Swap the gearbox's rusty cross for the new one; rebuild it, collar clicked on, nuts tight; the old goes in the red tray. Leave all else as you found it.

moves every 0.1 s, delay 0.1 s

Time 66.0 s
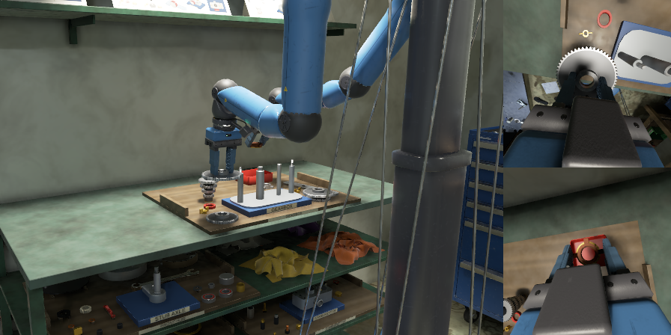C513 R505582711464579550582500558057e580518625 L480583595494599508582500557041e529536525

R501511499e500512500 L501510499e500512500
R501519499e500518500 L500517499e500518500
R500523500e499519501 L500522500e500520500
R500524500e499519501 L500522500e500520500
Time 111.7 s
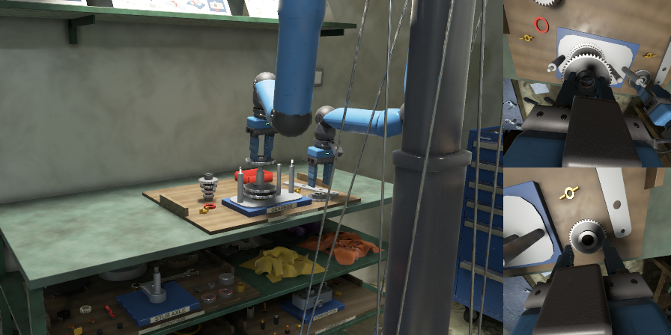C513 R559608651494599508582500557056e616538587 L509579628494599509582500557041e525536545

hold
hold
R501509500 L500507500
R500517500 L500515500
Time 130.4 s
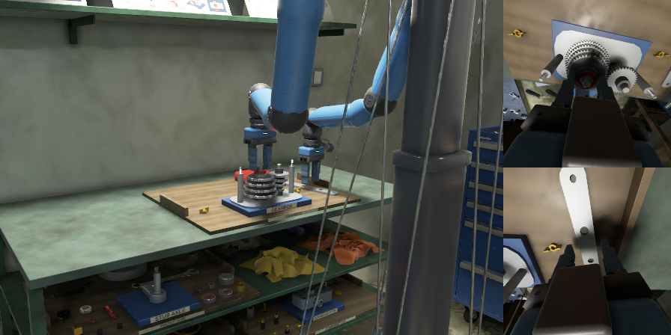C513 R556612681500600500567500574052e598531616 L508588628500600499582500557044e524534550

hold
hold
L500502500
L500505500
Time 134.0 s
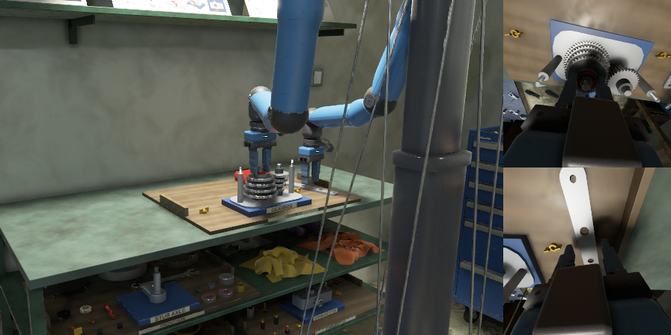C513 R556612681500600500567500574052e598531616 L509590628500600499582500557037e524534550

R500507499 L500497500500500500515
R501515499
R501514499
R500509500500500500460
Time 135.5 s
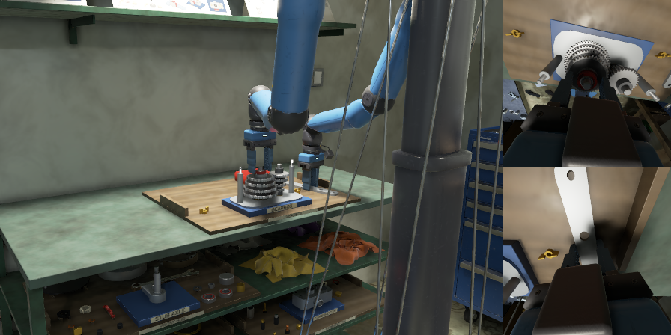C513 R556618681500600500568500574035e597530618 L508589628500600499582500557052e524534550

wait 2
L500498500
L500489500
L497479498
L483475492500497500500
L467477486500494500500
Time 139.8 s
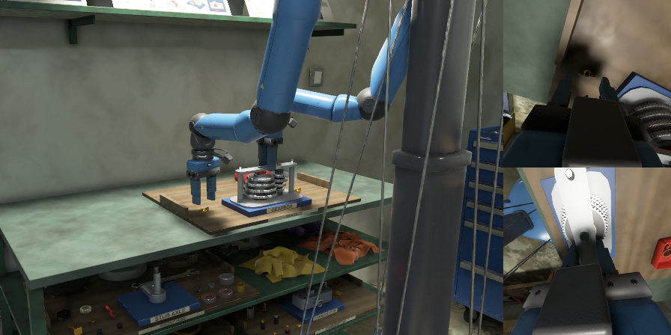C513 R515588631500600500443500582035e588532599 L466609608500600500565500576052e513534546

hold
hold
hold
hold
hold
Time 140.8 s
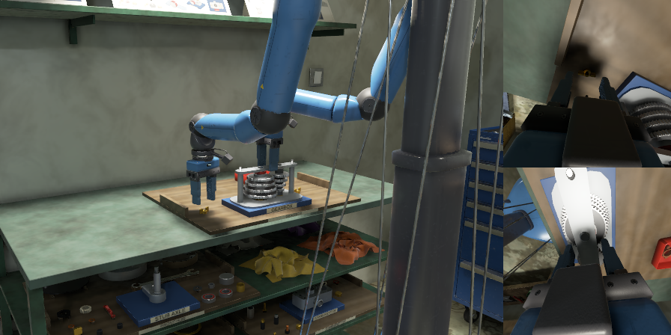C513 R515588631500600500443500582052e588532599 L465609608500600500565500576052e513534546

R500491501500501500500
R502482503500503500500
R511480513500514500500
R520483525500526500497
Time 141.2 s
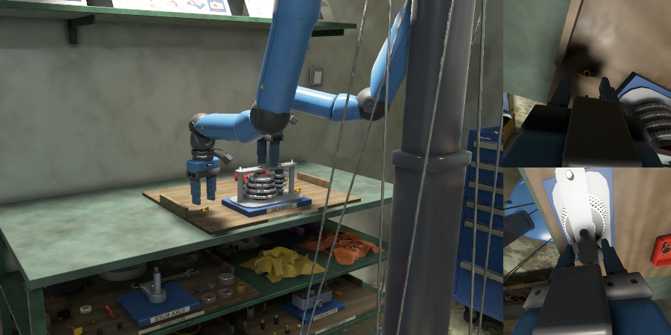C513 R515584632500600500445500583052e588532600 L465609608500600500565500576052e513534546

R525490531500533500500
R527497534500536500500
R528500535500536499500 L500500500
R527501535500536499500
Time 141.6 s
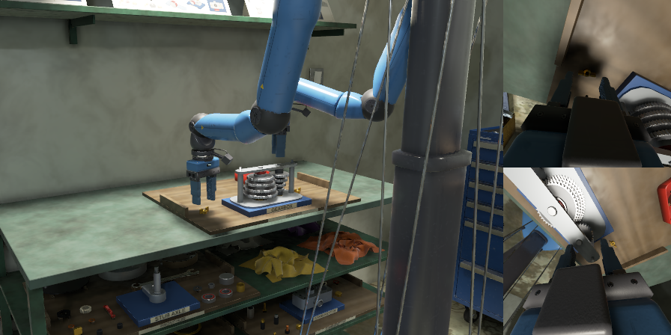C513 R524579643499600500482500598049e592533602 L465609608501600500565500576052e513534546

R527505534501537500500
R526512533501535500500
R522525527500529499500
R517536521500522499500
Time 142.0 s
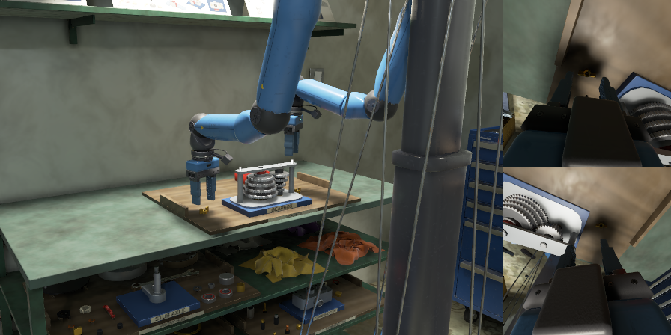C513 R536581658499600500538500592049e596533606 L465609608501600500565500576052e513534546

R511543514501515500500
R506545508501509500500
R503541504
R501532501501501501500
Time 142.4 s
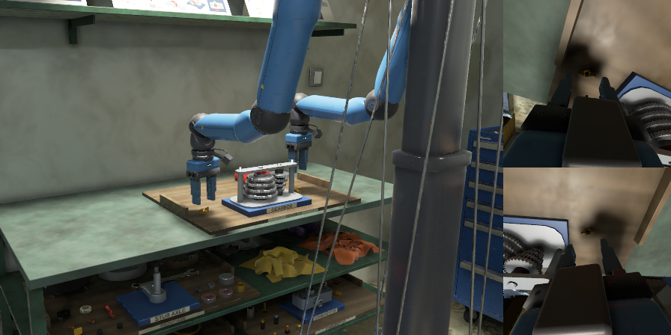C513 R543600667500600500566500575049e597533609 L465609608500600500565500576052e513534546

R500518500
R500505499500500500500
hold
hold
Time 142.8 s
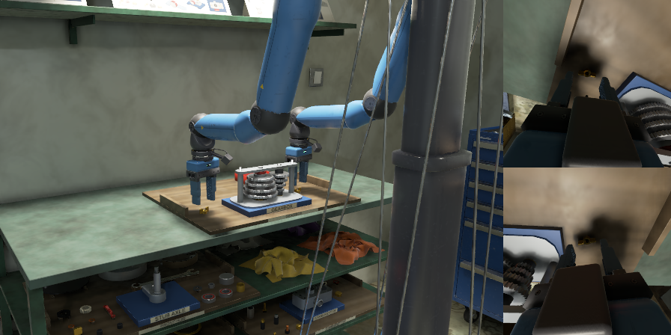C513 R543609668500600500567500575049e596532610 L465609608500600500565500576052e513534546

R500510500500498500500 L500510500
R500521500500497500500 L500520500
R499519501500498500500 L500520500
R499513501500498500500 L499513500
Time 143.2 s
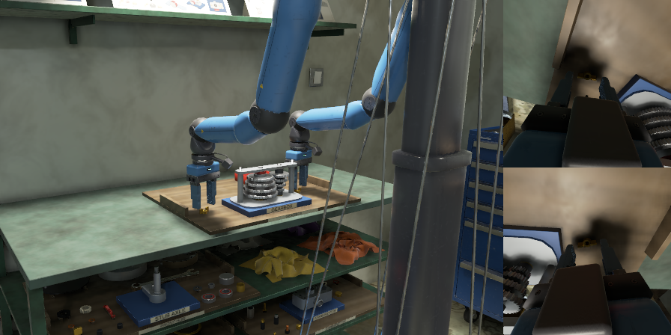C513 R543613667500600500565500576049e595532611 L466612608501600500565500576052e512534547

L500506500
R501501499 L501501500500500501500
hold
R500500500501500501460 L500500499500500500460
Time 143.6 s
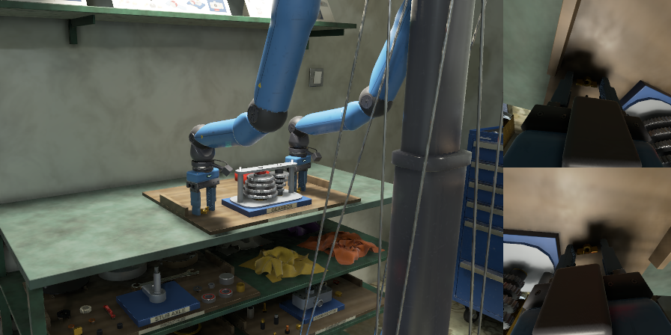C513 R543617668500600500563500577049e594531612 L465617608500600500565500576052e511533548

R500500500501500500460 L500500499500500500460
R500500500500500500460 L500500500500500500460
L500500500500500500460
R500500500500500500460 L500500500500500500490
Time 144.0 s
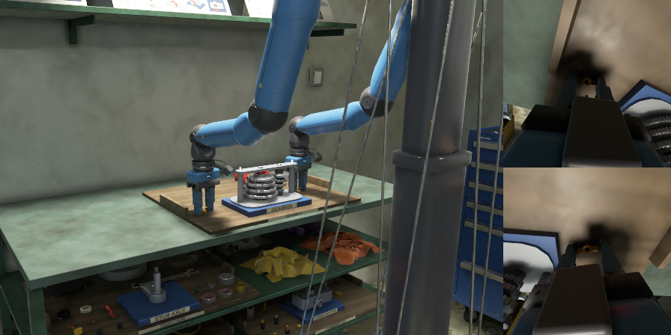C513 R543618668500600501563500577041e594531612 L465617608500600500565500576037e511533548

L500500500500500500490
R500497500 L500498500500500500490
R500487499 L502489501500499500500
R499475497500498500500 L506477502500497500500
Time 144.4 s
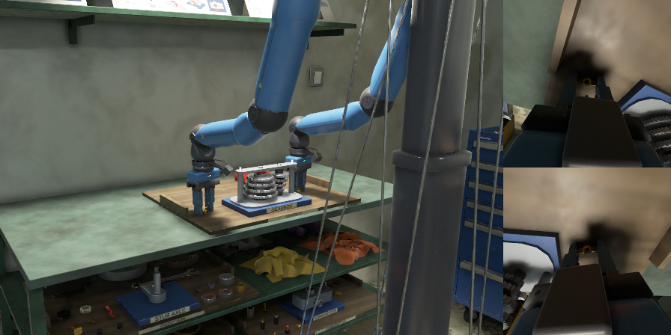C513 R543617668500600501563500577037e594531612 L465617608500600500565500576037e511533548

R498462493500495500500 L511463503500494500500
R497451489500493500500 L516453504500491500500
R496448486499490500500 L519450506500489500500
R495449484499488499500 L521451506499488499500
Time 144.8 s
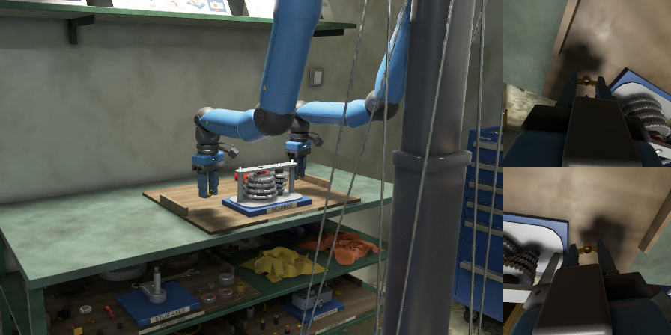C513 R542604666500600501559499580037e598533607 L469605609499600500559500581037e516535544

R493451481499486499500 L523452508499486499500
R492456477499483500500 L526457509500484499500
R492470475500482500500 L529468510500483499500
R492486475500482499500 L531482509499482499500
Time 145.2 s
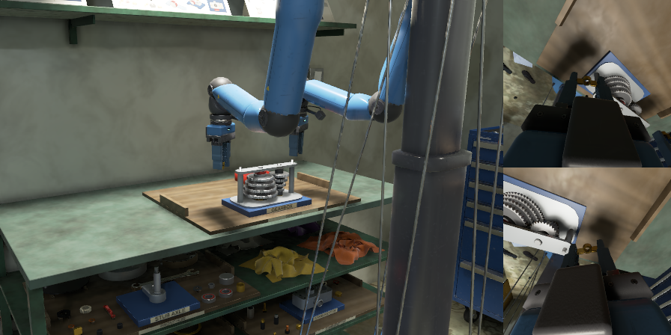C513 R540581658499600501543500590037e598534604 L479583612499600500542500591037e518535544

R492504477499483499500 L528501508500484500500
R494517482499487500500 L521514507500488500500
R497514490500493500500 L511512504500493499500
R499505497 L503504502
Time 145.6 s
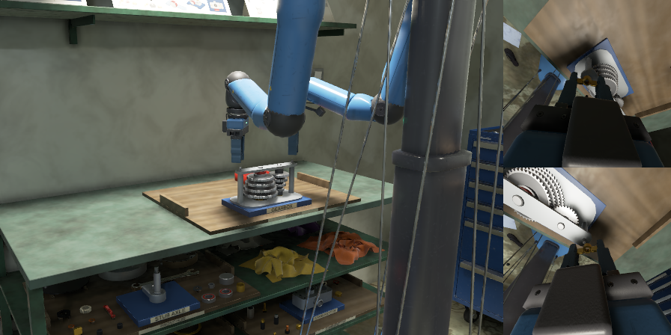C513 R536579647500600500516500599037e599535600 L492579616500600499516501599037e521536544

hold
hold
R500499500
hold
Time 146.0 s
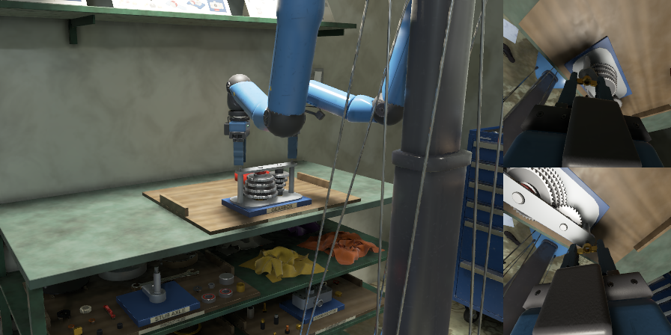C513 R536581646500600500514500599037e600535599 L493581617501600500514500599037e521536544

L501499500
hold
hold
hold
R500505500 L500501499
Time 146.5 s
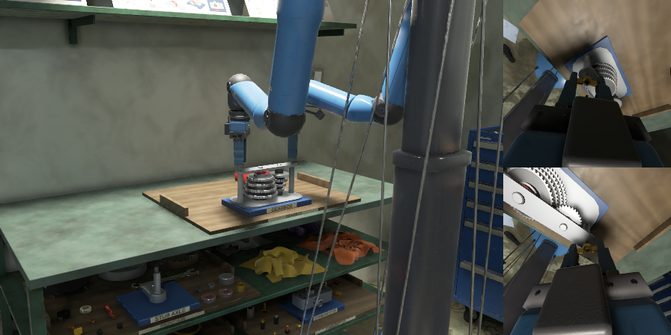C513 R536581646500600500514500599037e599535599 L493580617500600500514500599037e521536544

R500510499499500501500 L501504499500500501500
R500510499 L501507499
R500507500 L500508500
L500507500
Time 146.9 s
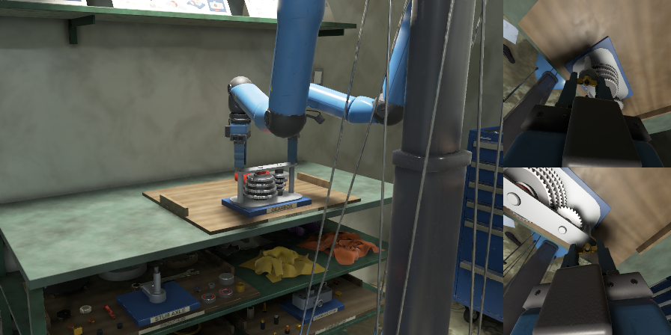C513 R536584646499600500514500599037e600535599 L493583617500600500514500599037e522536543

L500505500
hold
hold
R500502500500513500500 L500502499500513500500
R500502500500528500500 L500502499500528500500
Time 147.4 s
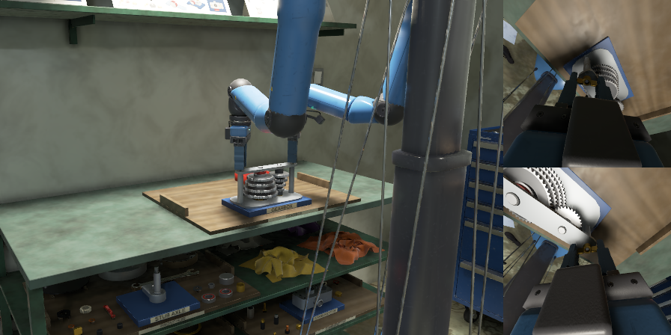C513 R536584646499600500514500599037e600535599 L493584617500600500514500599037e522536543

R500502500500540500500 L500502499500540500500
R500502500500549500500 L500502499500548500500
R500501500500552500500 L500501499500552500500
R500501500500552500500 L500501499500553500500
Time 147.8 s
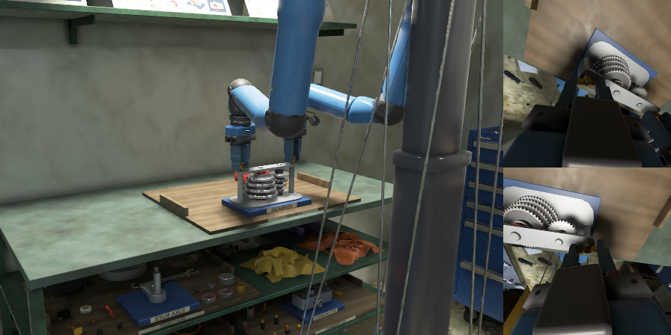C513 R536584646499600500566500575037e600535599 L493584617500600500565500576037e522536543

R500501500500552500500 L500501499500553500500
R501500500500553500500 L500500499500553500500
R501500500500554500500 L500500499500552500500
R501500500500552500500 L500500499500551500500
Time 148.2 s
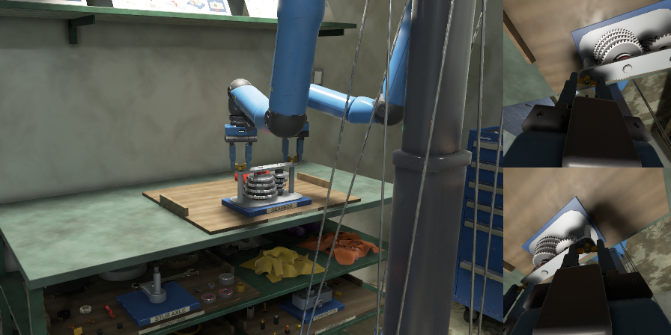C513 R536584646500600500600500506037e600535599 L493584617500600500600500505037e522536543

R501500500500543500500 L500500499500543500500
R501500500500532500510 L500500499500532500510
R501500500500517500509 L500500499500517500509
hold
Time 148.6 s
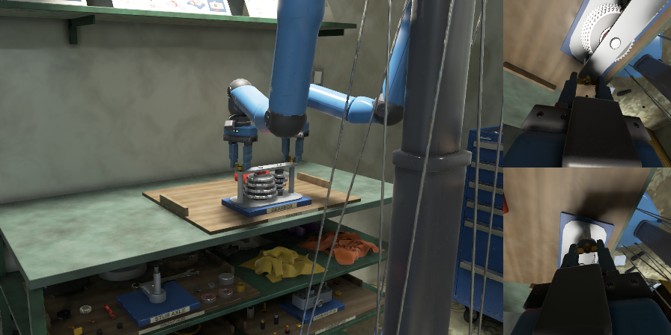C513 R536584646500600501583500444037e600535599 L493584617500600500583500444037e522536543

R501500500500501500500 L500500499500501500500
hold
hold
hold
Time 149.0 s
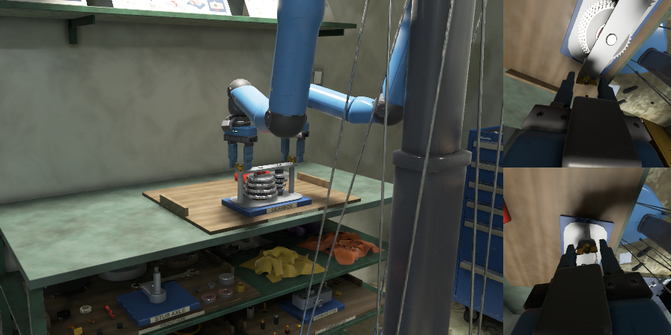C513 R536585646500600501580500440046e600535599 L493584617500600500580500440046e522536543

hold
R500499500500481500500 L500499500500481500500
R500498500500461500500 L500498500500462500500
R500498500500455500500 L500497500500456500500
R500498500500455500500 L500498500500456500500
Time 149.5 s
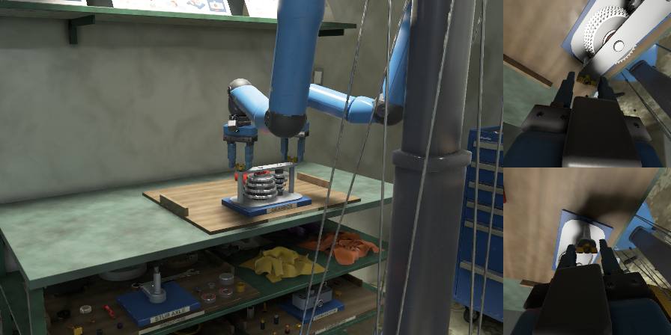C513 R536584646500600501594500466046e600535599 L493584617500600500594500465046e522536543

R500498500500455500500 L500498500500456500500
R500498500500456500500 L500498500500456500500
R500497500500456500500 L500498500500455500500
R500497500500456500500 L500498500500457500500
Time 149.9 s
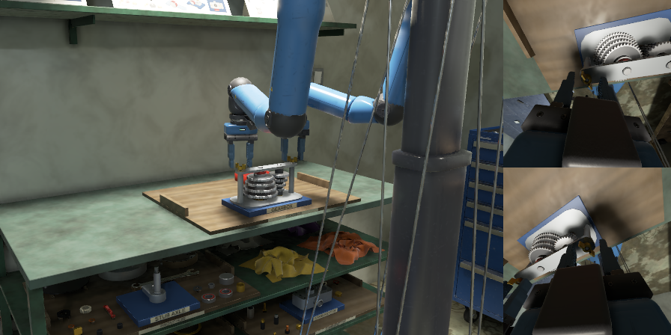C513 R536583646499600500594500534046e600535599 L493583617499600500595500532046e522536543

R500499500500464500500 L500498500500465500500
R499500502500474500500 L500499502500474499500
R495499511500486500500 L496499512500486499500
R492498521 L492498521
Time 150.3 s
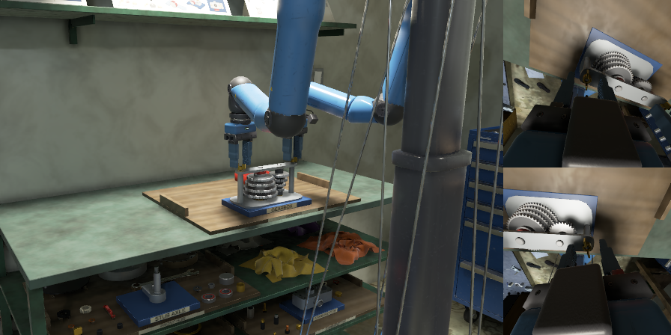C513 R536583646499600500566501575046e600535600 L493582617499600500567500574046e522536543

R495498524 L495499523
R501499522 L501500521500500500500
R509500515 L509500515
R517500508501500500500 L517499509
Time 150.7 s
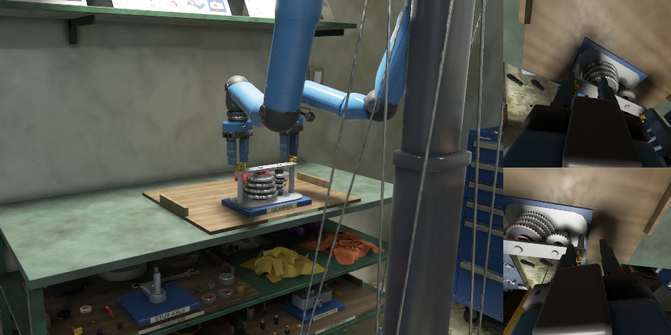C513 R534582656499600499559501580046e595533605 L491582626500600500561500579046e519533552

R523500500 L522499500
R525500492 L524499492
R522500486 L522500485500500500500
R517500481 L517500480
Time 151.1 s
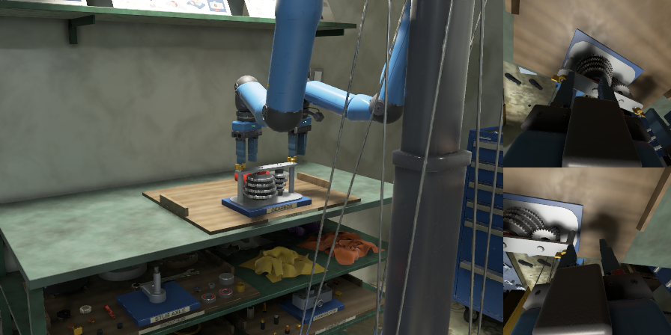C513 R542582657499600500560501580046e600535602 L499582627500600500561500579046e521534551

R508499479 L508499479
R499500479 L499500480
R490500484 L490501484
R484500490 L483501490
